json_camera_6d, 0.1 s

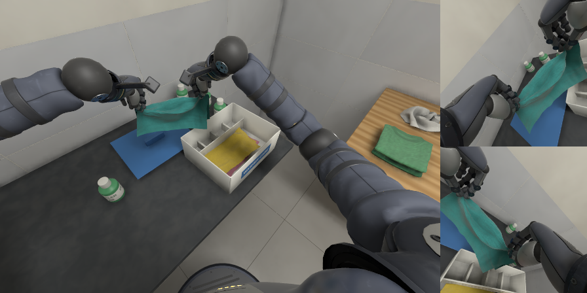R -67 -168 582, -7 47 88, -60 -72 34, 0, tips 15 41 123, 20 54 125, 4 53 124, -13 50 122, -28 52 109. L -240 -119 541, -8 47 88, 6 88 -47, 0, tips 16 -42 123, 21 -54 126, 4 -54 125, -12 -49 122, -28 -50 109. Base. Head -15 50. Camera 607, 0 -64 -77
{"right": {"position": [-0.067, -0.168, 0.582], "rotation": [-0.794, 0.504, -0.338, -0.603, -0.723, 0.338], "gripper": 0.000, "thumb": [0.015, 0.041, 0.123], "index": [0.020, 0.054, 0.125], "middle": [0.004, 0.053, 0.124], "ring": [-0.013, 0.050, 0.122], "little": [-0.028, 0.052, 0.109]}, "left": {"position": [-0.240, -0.119, 0.541], "rotation": [0.995, -0.014, 0.094, 0.056, 0.883, -0.466], "gripper": 0.000, "thumb": [0.016, -0.042, 0.123], "index": [0.021, -0.054, 0.126], "middle": [0.004, -0.054, 0.125], "ring": [-0.012, -0.049, 0.122], "little": [-0.028, -0.050, 0.109]}, "base": [0.000, 0.000, 0.000], "head": [-0.264, 0.874]}

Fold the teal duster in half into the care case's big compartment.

{"right": {"position": [-0.035, -0.171, 0.585], "rotation": [-0.756, 0.541, -0.369, -0.649, -0.693, 0.314], "gripper": 0.000, "thumb": [0.016, 0.049, 0.120], "index": [0.020, 0.047, 0.122], "middle": [0.004, 0.052, 0.123], "ring": [-0.013, 0.050, 0.122], "little": [-0.028, 0.052, 0.109]}, "left": {"position": [-0.203, -0.116, 0.538], "rotation": [0.991, -0.047, 0.122, 0.099, 0.881, -0.463], "gripper": 0.000, "thumb": [0.017, -0.051, 0.120], "index": [0.020, -0.047, 0.123], "middle": [0.004, -0.052, 0.124], "ring": [-0.012, -0.049, 0.122], "little": [-0.028, -0.051, 0.109]}, "base": [0.000, 0.000, 0.000], "head": [-0.264, 0.873]}
